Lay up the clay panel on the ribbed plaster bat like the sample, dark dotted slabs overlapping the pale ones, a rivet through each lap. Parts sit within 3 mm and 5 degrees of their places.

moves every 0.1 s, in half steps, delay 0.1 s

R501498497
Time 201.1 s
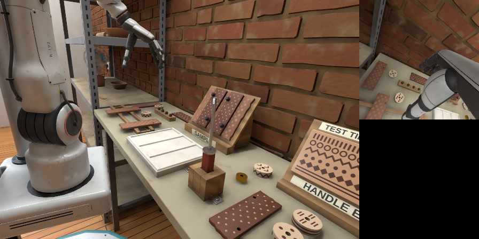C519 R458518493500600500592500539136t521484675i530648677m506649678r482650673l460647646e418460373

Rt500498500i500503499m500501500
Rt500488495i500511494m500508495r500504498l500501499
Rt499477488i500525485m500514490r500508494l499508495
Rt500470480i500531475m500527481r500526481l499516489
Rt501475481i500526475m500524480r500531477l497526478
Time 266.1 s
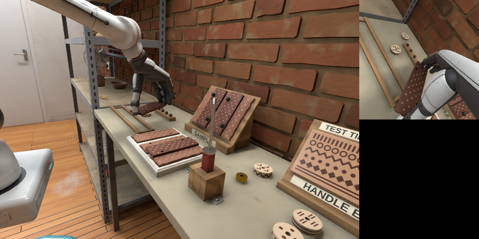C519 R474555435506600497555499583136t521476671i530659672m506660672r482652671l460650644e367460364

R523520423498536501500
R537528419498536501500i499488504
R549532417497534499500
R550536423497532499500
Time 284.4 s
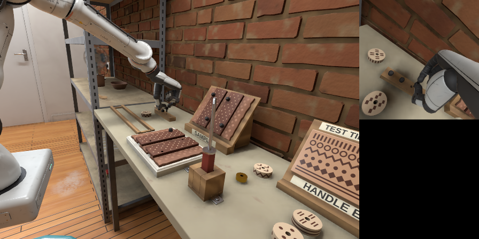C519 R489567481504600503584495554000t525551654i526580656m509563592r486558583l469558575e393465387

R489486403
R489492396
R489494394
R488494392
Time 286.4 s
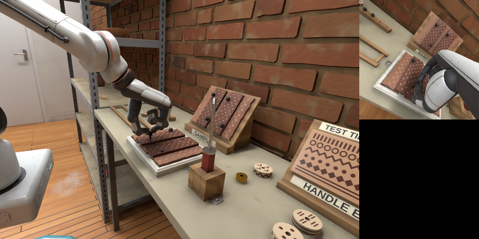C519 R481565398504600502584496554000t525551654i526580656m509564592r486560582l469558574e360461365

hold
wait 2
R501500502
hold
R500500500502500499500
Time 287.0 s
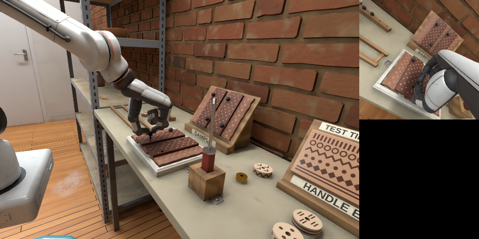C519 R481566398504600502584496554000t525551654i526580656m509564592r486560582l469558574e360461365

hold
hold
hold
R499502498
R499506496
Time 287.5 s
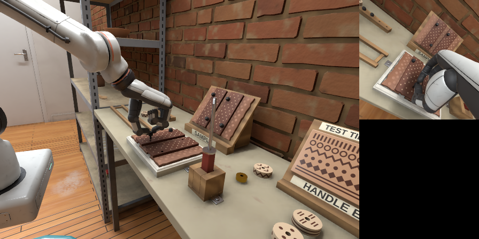C519 R481566398504600503584495554000t525551654i526580656m509564592r486560582l469558574e360461365

R499508496
R499510498
R499510498
R499510498
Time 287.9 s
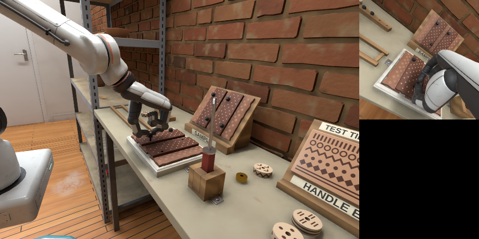C519 R481568398504600503584495554000t525551654i526580656m509564592r486560582l469558574e361461365

R500510500
R500510500
R498510501
R498506501
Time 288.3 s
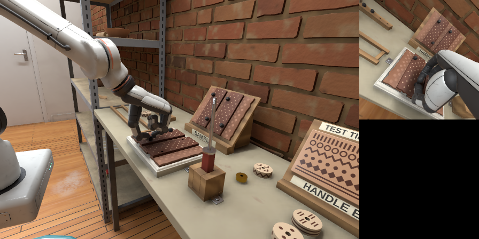C519 R481570398504600503584495554000t525551654i526580656m509564592r486560582l469558574e362460365

R500504500
hold
R500500500
hold
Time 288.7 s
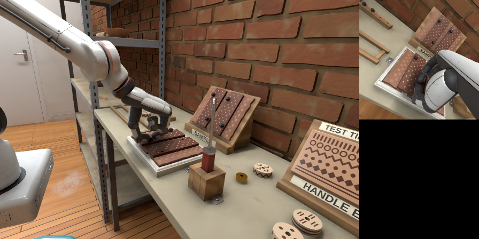C519 R481571398504600503584495554000t525551654i526580656m509564592r486560582l469558574e362460365

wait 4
Ri500497499
Rt500501499i500499499
Rt500499500i500501500
R499498498
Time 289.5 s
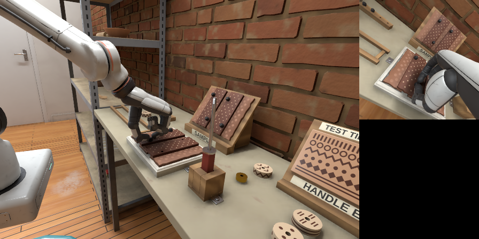C519 R481571398504600503584495554000t525551654i526580656m509564592r486560582l469558574e362460365

R499488503t500498500i500502500
R501478515t500495500i499505500m500499503r500499502l500499502
R502480546t500496500i499506500m500499507r500497504l501497504
R501488575m500500509r501496505l501497505
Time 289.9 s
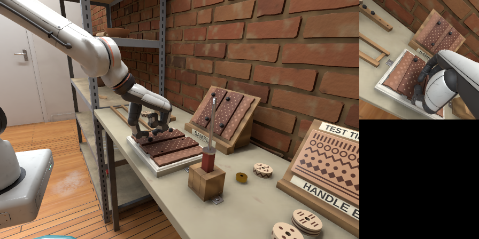C519 R481568402504600503584495553005t524547654i525585656m509563595r486558584l469557576e361460365

R503496598m500499508r501497505l501498504
R503500606500498500500m500498505r500500503l501499504
R504502610m500499504r500500503
R502502611m500500503r500500503l501500503
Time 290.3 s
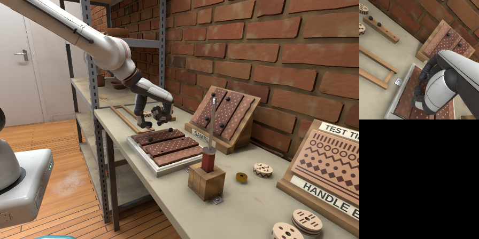C519 R482568424503600501584497554006t524546654i525587656m509561603r486556589l470555581e369460365

R501502613r500500503l500500502
R502502611
R503502613r499501502l500501502
R501502613
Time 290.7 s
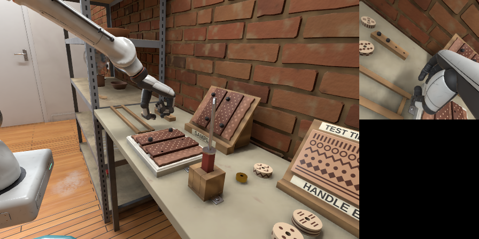C519 R483568448503600501584497554007t524546654i525587656m509561605r486556592l470555584e379460371

R502502611
R502502611
R502502609
R502502609
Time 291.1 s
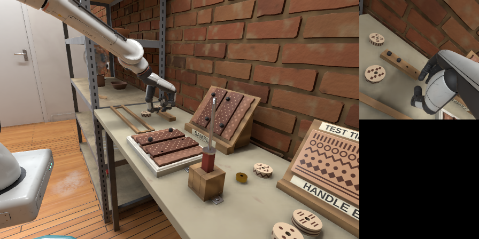C519 R483569472503600501584497554007t524546654i525587656m509561605r486557593l470556585e389463383

R503502600
R503502585
R503500560
R501500535
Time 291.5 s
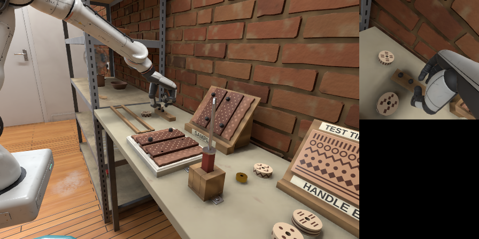C519 R483570491503600501584497554007t524546654i525587656m509561605r486557593l470556585e395468394

R501498515
hold
hold
hold
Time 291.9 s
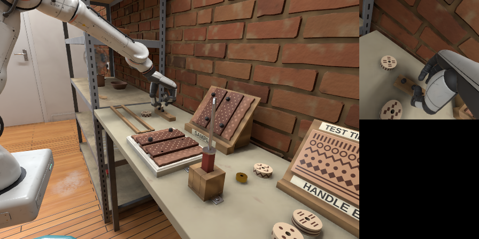C519 R484570493504600502584496554007t524546654i525587656m509561605r486557593l470556585e396468395

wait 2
R501496496
hold
R499496496
R499498496
hold
R499500496
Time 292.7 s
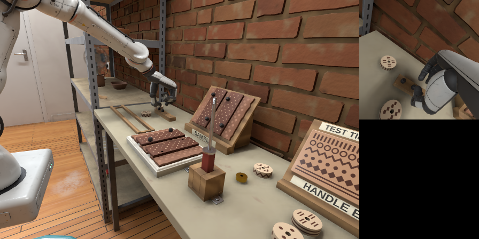C519 R484570493504600502584496554007t524546654i525587656m509561605r486557593l470556585e396468395

R499512496
R499524496
R499526498
R499518498
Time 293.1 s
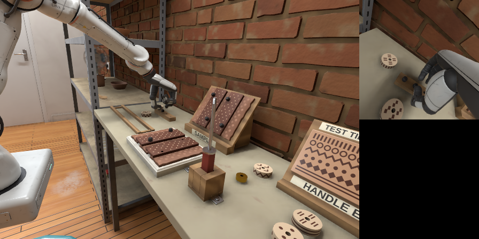C519 R484575493503600502584496554007t524546654i525587656m509561605r486557593l470556585e397469396

R499508498
hold
hold
R499496496
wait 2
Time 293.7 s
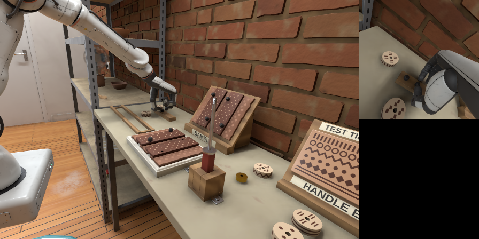C519 R484576493504600502584496554007t524546654i525587656m509561605r486557593l470556585e397469396

Rt500505500i501495500
hold
Ri500495500
Rt500503500i500495500
hold
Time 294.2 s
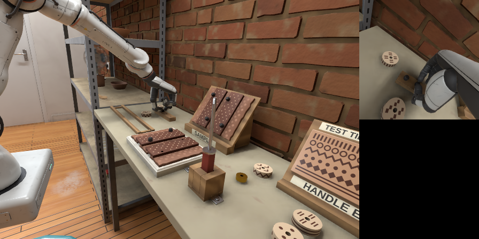C519 R484576493504600502584496554000t525551654i526582657m509561605r486557593l470556585e397469396

Rt500498500i500499500
Rt500500499i500499499m499501499r500501499l500500498
Rt500502498i500498498m500500495r500500496l501500496
R499492498t501504498i501496498
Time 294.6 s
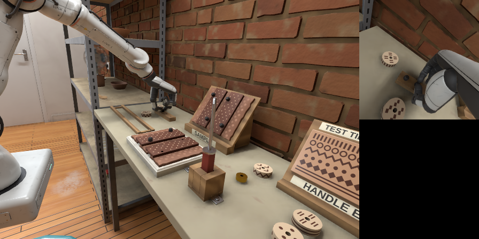C519 R484576493504600502584496554000t524551654i526580656m509562603r486557592l470556583e397469396

R499478498t500503499m500500495r500500496l501501496
R500464494m500500495r500500496l501501496
R500454487r500501496
R506454467i500497499m500500496r500501496l500501497
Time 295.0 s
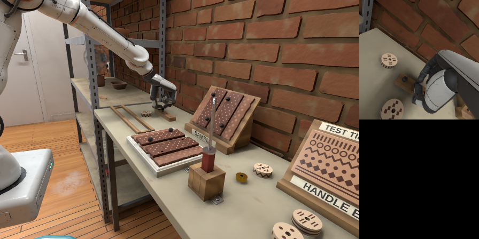C519 R484569492504600502584496554000t524551654i526580656m509562597r486557587l470557578e395468394

R515460436t501504499m500500496r500501496l500501497
R521466411
R526470399m500501497r500502498l500501498
R527476395
